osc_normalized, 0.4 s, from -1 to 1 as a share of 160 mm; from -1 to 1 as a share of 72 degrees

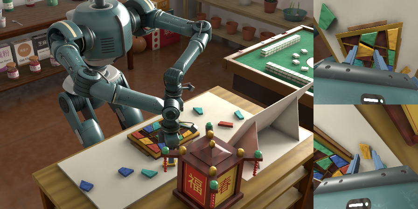R 570 -172 53, 0 0 -100, 77 -64 0, 36. L 431 11 62, 0 0 -100, 86 -51 0, 47. Base. Camera 1298 -1035 991, -57 62 -53, 74 67 -1

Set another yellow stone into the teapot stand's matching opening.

[-0.001, -0.005, -0.069, 0.000, 0.000, 0.000, 0.34, -0.001, 0.000, -0.064, 0.000, 0.000, 0.000, 0.24, 0.000, 0.000, 0.000]
